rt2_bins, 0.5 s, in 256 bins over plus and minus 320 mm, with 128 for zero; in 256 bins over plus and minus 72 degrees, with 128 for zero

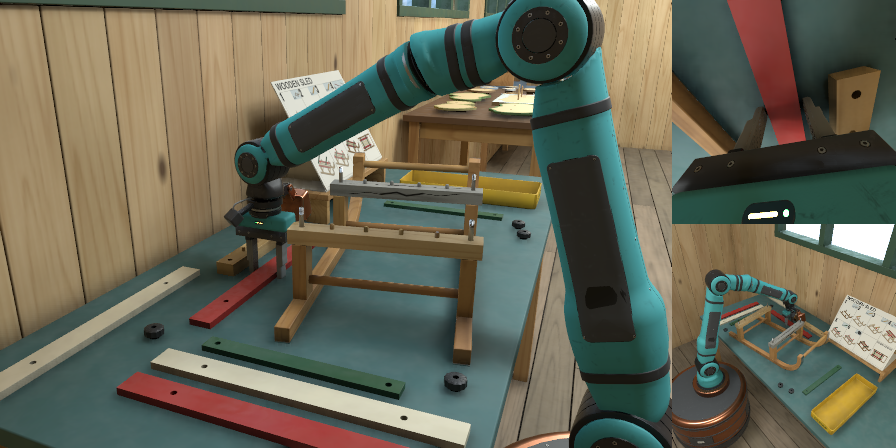R 711 -180 13, 0 0 -100, 99 -12 0, 51. Camera 275 813 482, 27 -91 -33, -96 -28 0

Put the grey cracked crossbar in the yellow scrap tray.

0 128 128 141 128 128 127 138
